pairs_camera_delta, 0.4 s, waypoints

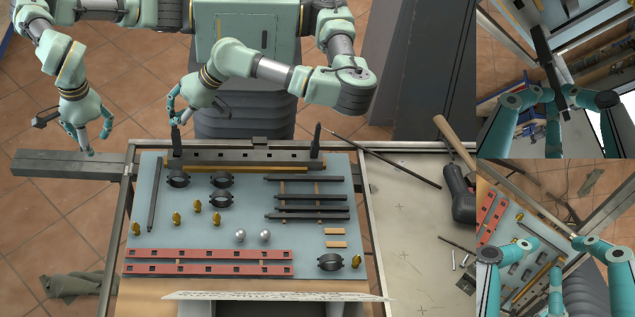R -331 -41 1213, 0 64 77, -13 -77 63, 46, tips 0 -31 147, 27 16 147, -26 15 147. L -160 -107 1354, -60 51 61, 3 78 -63, 5, tips 0 16 146, 7 -6 143, -2 -6 145. Base. Camera 1186, 0 -64 -77

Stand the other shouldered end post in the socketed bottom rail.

R: position x=+0 y=+0 z=+0 grip=+1 thumb thumb_x=+0 thumb_y=-1 thumb_z=+0 index index_x=+0 index_y=+0 index_z=+0 middle middle_x=+0 middle_y=+1 middle_z=+0 | L: position x=-4 y=+0 z=+1 rotation rx=+0.1 ry=-0.8 rz=-1.0 grip=+20 thumb thumb_x=+0 thumb_y=-28 thumb_z=-17 index index_x=-26 index_y=+16 index_z=-22 middle middle_x=+27 middle_y=+20 middle_z=-27 | base forward=+0 left=+0 turn_left=+0.0
